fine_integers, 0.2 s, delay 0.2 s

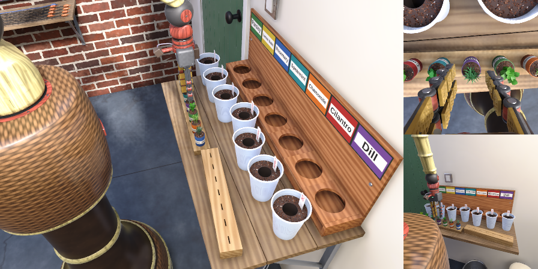R 517 31 109, 0 0 -100, -30 -95 0, 44. Base. Camera 169 -741 722, 32 64 -70, 86 -50 -6
51664,3090,10914,-31043,4821,-25,4398,0,0,0

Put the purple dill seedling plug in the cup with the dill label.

51761,2927,7149,-31038,4872,-51,4399,-6,-9,0
